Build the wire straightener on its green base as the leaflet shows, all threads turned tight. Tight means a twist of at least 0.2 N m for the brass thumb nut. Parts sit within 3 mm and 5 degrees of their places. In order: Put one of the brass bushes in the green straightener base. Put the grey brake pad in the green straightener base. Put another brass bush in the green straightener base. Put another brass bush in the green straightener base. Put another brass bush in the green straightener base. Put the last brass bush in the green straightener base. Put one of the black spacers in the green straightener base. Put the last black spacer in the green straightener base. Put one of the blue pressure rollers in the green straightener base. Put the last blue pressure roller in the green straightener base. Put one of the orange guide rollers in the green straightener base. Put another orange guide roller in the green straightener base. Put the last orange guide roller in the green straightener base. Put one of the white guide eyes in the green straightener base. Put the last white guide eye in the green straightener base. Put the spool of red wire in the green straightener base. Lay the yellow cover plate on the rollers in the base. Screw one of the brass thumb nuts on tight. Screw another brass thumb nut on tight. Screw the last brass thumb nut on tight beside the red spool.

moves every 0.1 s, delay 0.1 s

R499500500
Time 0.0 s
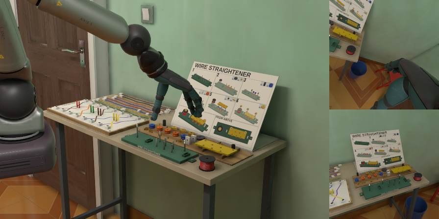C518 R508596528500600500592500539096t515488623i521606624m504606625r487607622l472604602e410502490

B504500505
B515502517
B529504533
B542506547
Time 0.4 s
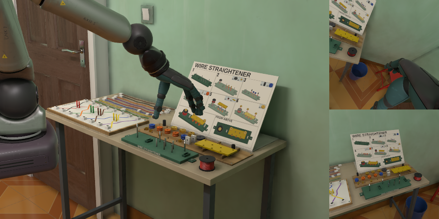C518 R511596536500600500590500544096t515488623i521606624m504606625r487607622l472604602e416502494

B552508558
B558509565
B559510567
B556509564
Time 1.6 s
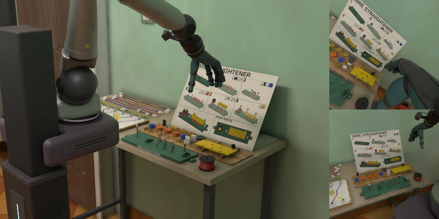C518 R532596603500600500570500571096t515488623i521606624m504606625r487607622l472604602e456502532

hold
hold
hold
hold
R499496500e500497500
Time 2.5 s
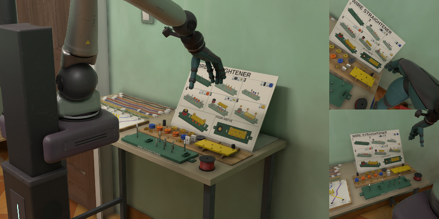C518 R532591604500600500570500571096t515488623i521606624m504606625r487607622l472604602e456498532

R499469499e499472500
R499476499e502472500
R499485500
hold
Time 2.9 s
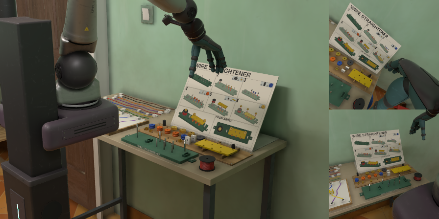C518 R532582604500600500570500571096t515488623i521606624m504606625r487607622l472604602e456489532

hold
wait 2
Rm500498500
Ri498500500m500481499r500489501l500498501
Ri496500500m500456485r500458494l502476507
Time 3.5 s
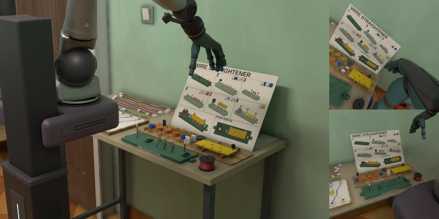C518 R532582604500600500570500571096t515488623i521606624m504605625r487606622l472604602e456488532

Ri495500500m502445462r502437467l506446496
Rm502460457r503450448l507440468
Ri498500500m502483470l505463455
Rl501489465
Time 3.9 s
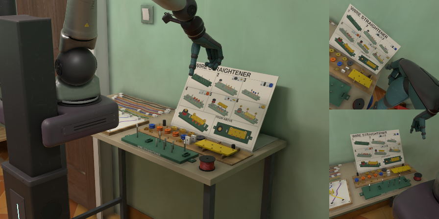C518 R532582604500600500570500571071t515488623i516604624m506544582r490539575l479538576e456488532

Rm500499494l500500486
Rt500501500i500499500m500500495r500501495l500501494
R503506503t500512501i500489501
R507515508t500515501i500487501
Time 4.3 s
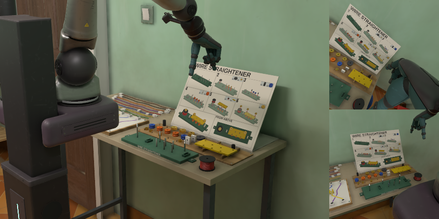C518 R532582604500600500570500571069t515489623i515604624m506543575r490540568l478539561e456488532

R514529516t500515501i500485501
R520541523t500513500i500486500e549510521
R524551529t500514500i500487500
R526557532t500513500i500488500
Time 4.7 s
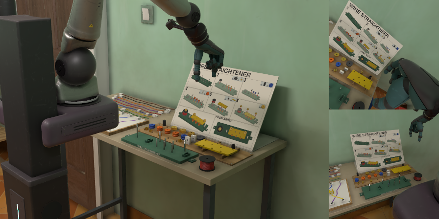C518 R537591609500600500570500571040t515508624i515584625m506543574r490540566l479539560e469491537

R527560534t500511500i500488500
R527560534t500509500i500488500
R527561533t500508500i500493500
R527561532t500508500i500495500
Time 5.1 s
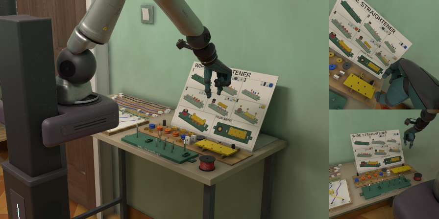C518 R545610620499600500570501571019t515522624i516569625m506543574r490540566l479539560e488498553

R527561532500499499500t500503500
R527560531
R524555527t500507498i500492498m500500499r500500499l500500499
R518546521t500501500i499500500m500501500l501500500
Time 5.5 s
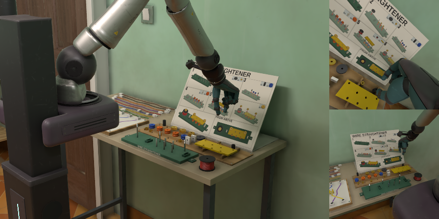C518 R554629630499600500570501572013t515527624i516566625m506543574r490540566l479539560e501511569

R512532514t500506499i500494499m500500499l500500499
R506518507t500498501i500503501m500500501r500500501l500500501
hold
hold
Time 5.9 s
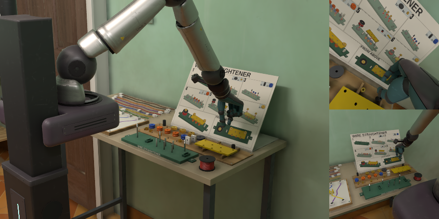C518 R558640635500600500570500572008t515530624i516563625m506543574r490540566l479539560e505517575

Ri499501500
Rl500500499
Rr500500499
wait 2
R499498499
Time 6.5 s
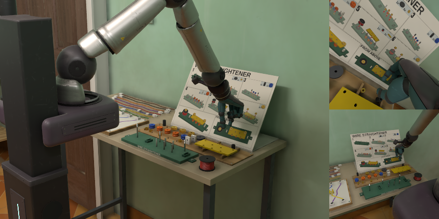C518 R558640635500600500570500572010t515528625i515565625m506544574r490540566l478539559e505517575

hold
hold
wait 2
R498509499
R498520499
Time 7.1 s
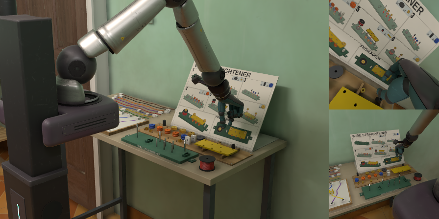C518 R558640635500600500570500572010t515528625i515565625m506544574r490540566l478539559e505517575

R498533500
R498539500
R498538500
R498531499
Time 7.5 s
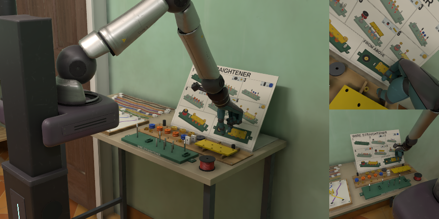C518 R558650635500600500570500572010t515528625i515565625m506544574r490540566l478539559e508524581

R498522498
R497515498
R496509496
R494505495
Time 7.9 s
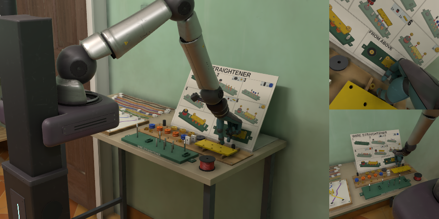C518 R557657635500600500570500572010t515528625i515565625m506544574r490540566l478539559e510528583

R493502493
R493500493
R493499493
R493499493
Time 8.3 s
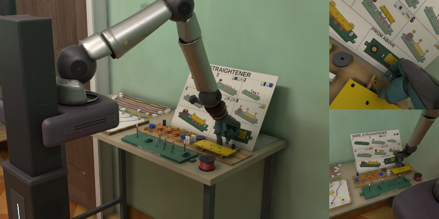C518 R556658633500600500570500572010t515528625i515565625m506544574r490540566l478539559e509528584

hold
hold
hold
R499499499
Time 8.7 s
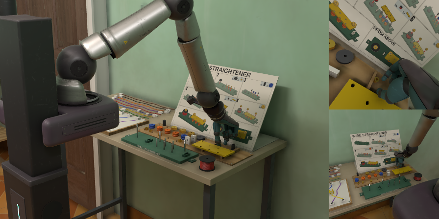C518 R554658632500600500570500572010t515528625i515565625m506544574r490540566l478539559e509527584

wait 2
R499501502
R499502506
R498502508
R497502509
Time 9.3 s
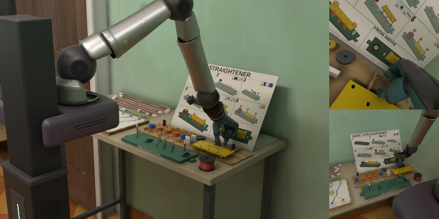C518 R554659633500600500570500572010t515528625i515565625m506544574r490540566l478539559e509528585

R495501508
R494501507
R495501505
hold
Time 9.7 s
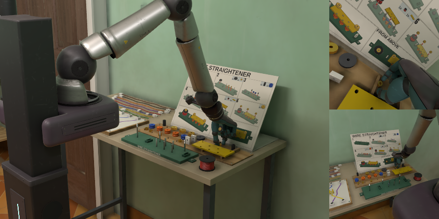C518 R553659636500600500570500572010t515528625i515565625m506544574r490540566l478539559e508528588

hold
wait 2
Rt500506500i501495500
hold
Rt500506500i501495500
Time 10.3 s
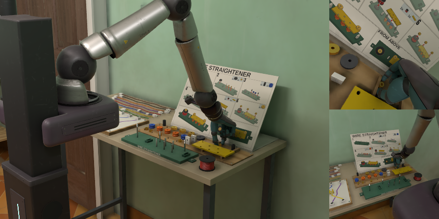C518 R552659636500600500570500572007t515531625i516563626m506543574r490540566l478539559e507528589

Rt500505500i500495500
Rt500502499i500498499
Rt500505498i500496498m500500498r500500498l501500499
R499497499m500500497r500500497l501500498
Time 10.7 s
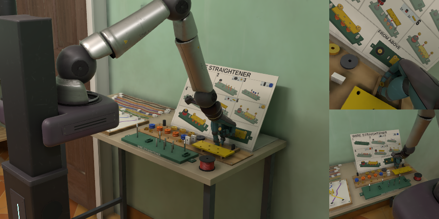C518 R552659636500600500570500572003t515534625i516560626m506544574r490540566l478539559e508528589

R500492499t501506498i501495499m500500497l501500497
R498486499m500500497r500501498
R496482498
R486478494t500505499m500500497r500501498l500501499
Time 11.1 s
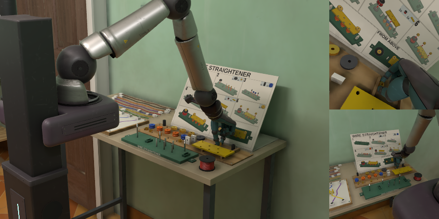C518 R552656636500600500570500572002t515535624i516560626m506544570r490541562l479539556e506525588

R470476487
R454476481
R441478476
R435481473e464467513
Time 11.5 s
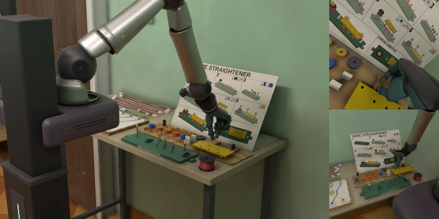C518 R543650632500600500570500572002t515535624i516560626m506544568r490541561l479540555e499515588

R432485471e465471513
R431489471e469478513
R432495471e475485513
R440501474e484494514
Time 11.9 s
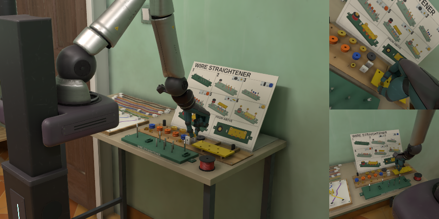C518 R521645623500600500570500572002t515535624i516560626m506544568r490541561l479540555e488507592

R454508480e495504515
R471510486e501509512
R485508493e503508508
Re502504504
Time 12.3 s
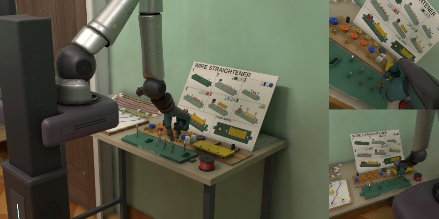C518 R508647617500600500570500572002t515535624i516560626m506544568r490541561l479540555e487509596

R497501498
hold
hold
hold
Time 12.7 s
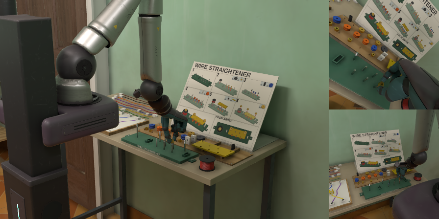C518 R507648616500600500570500572002t515535624i516560626m506544568r490541561l479540555e487509597

R500501499
R500502499
R500504499
R500506499
R500508499
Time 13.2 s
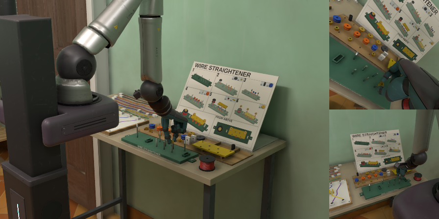C518 R507650616500600500570500572002t515535624i516560626m506544568r490541561l479540555e488510597

R499511499
R499514499
R500517499
R500518499
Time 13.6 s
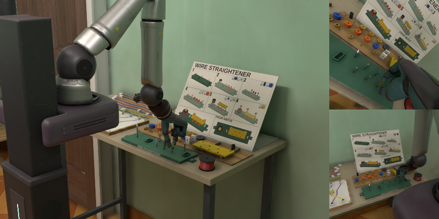C518 R507653616500600500570500572002t515535624i516560626m506544568r490541561l479540555e491514600

R500516499
R499511499
hold
hold
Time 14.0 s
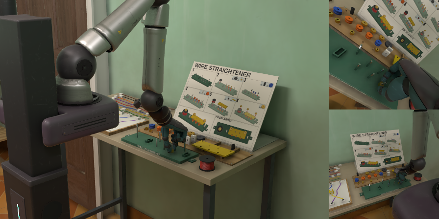C518 R507658616500600500570500572002t515535624i516560626m506544568r490541561l479540555e494519602

hold
hold
Rt500502499i500497499
Rt500501500i500500501
Rt500498500i500502500
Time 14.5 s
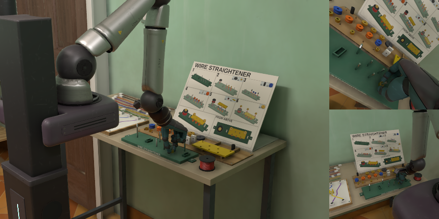C518 R507658616500600500570500572002t515534624i516560626m506544568r490541561l479540555e494519602

Rt500496500i500504500
Rt500489500i499511499m500500502r500500501l500500501
Rt500482500i499521499m500499503r500500502l500500502
Rt500486500i499520499m500499503r500499503
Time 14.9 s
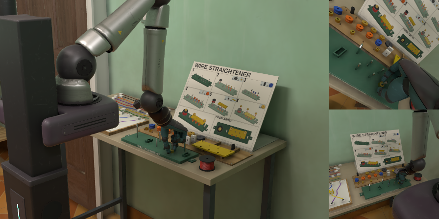C518 R506658616500600500570500572014t515527625i515568625m506544569r490541562l479540556e494519602

Ri500508500m500500504r500499503l500500502
Ri500499500
Rr500500502l500500501
R500497499i500498500l500499501
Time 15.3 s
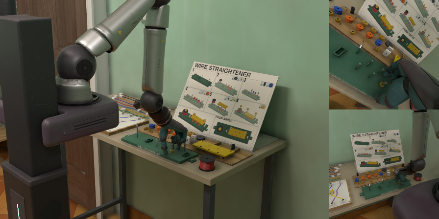C518 R507658616500600500570500572031t515516624i515580625m506543574r491540565l479540558e494519602

R500493499
R500488499
R500483499l500500501
R502480502500501500500
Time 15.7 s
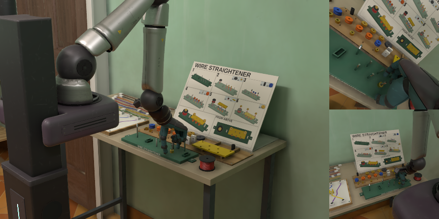C518 R507656616500600500570500572030t515515624i515579625m506543574r491540566l478539559e492516600

R504480506500502500500
R512482516500505500500
R522485529500508500500
R530489541500510500500
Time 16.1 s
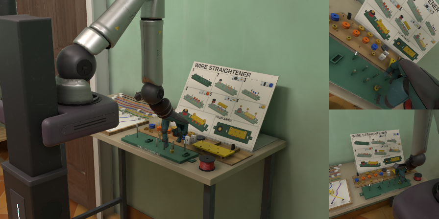C518 R509650619500600500572500570030t515515624i515579625m506543574r491540566l478539560e487510599

R536492549500512500500
R538496552500513500500
R539498553500514499500
R538501553500514499500
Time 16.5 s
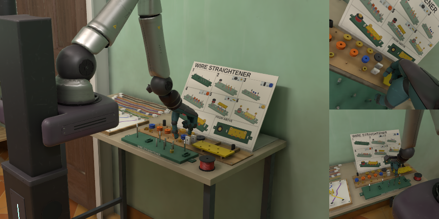C518 R520648634500600500580501560030t515515624i515579625m506543574r491540566l478539560e481511607

R538503553500514499500
R533505547501512500500
R526507537501510500500
R517506524
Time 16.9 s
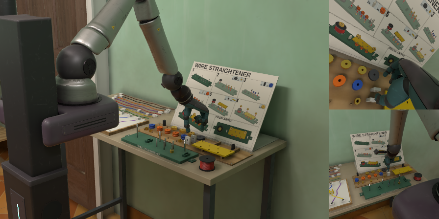C518 R532649651500600500588501547030t515515624i515579625m506543574r491540566l478539560e474519619

R509504512
R504502505500501499500
hold
hold
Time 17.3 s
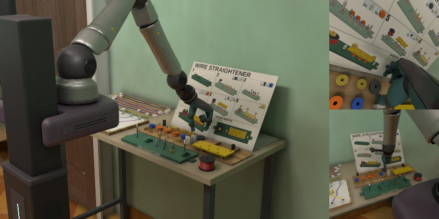C518 R535651656500600500590500544030t515515624i515579625m506543574r491540566l478539560e473522623

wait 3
R500499498
hold
hold
R501507498
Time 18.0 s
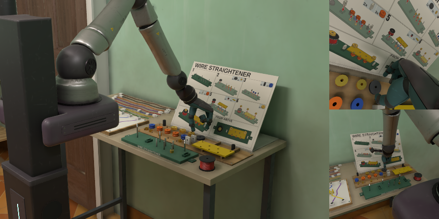C518 R535651656500600500590500544030t515515624i515579625m506543574r491540566l478539560e472522623

R501514497
R501519497
R500520498
R500517499
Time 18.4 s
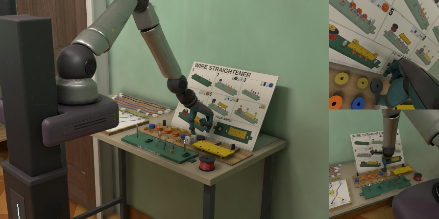C518 R535656655500600500590500544030t515515624i515579625m506543574r491540566l478539560e475526624

R499514499
R499509499
hold
hold
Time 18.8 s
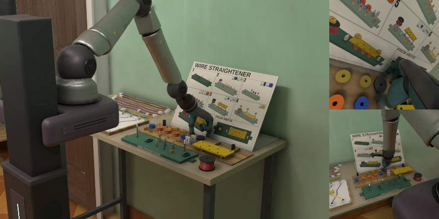C518 R535659655500600500590500544030t515515624i515579625m506543574r491540566l478539560e476528625

hold
Rt501505500i500495500
hold
Ri500495500
Rt500505500i500496500
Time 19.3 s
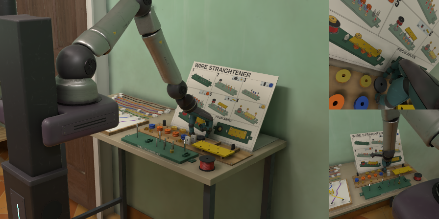C518 R535659655500600500590500544027t515517625i515574625m506543574r491540566l478539560e476528625

Ri500496500
Rt500505500i500496500
Rt500506500i500496500
Ri500496500
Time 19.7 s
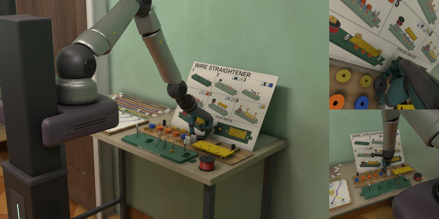C518 R535659655500600500590500544022t515519625i515570625m506543574r491540566l478539560e476528625

Rt501503500i500498500
R501501498t501506499i501496499m500500499r499500499l501500499
Rm500500497r500500497l501500497
Rt500507499i500495499r500500497
Rt500507499m500500497r500500497l500500497
Rm500500497r500501498
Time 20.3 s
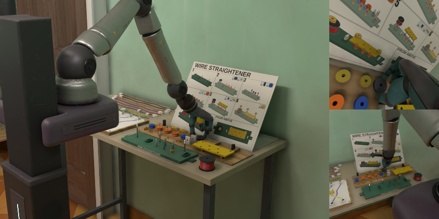C518 R535659655500600500590500544021t515520625i515568625m506544571r490540563l479539557e476528625

Rl500501498
Rr500501499
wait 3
R500500499
R500496499
R499491499
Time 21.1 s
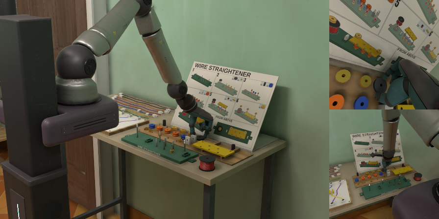C518 R535659655500600500590500544021t515520625i515568625m507543569r490541561l479540555e476528625

R491485498
R480481498500498500500
R464478499500496500500
R451477499500494500500
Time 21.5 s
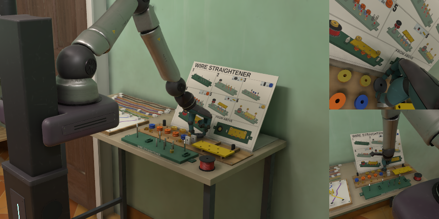C518 R532655655500600500590500545020t515520625i515569625m507543569r490541561l479540555e472523624

R440478499500493500500
R435479498500492500500
R433481498500492500500
R433483498500492500500
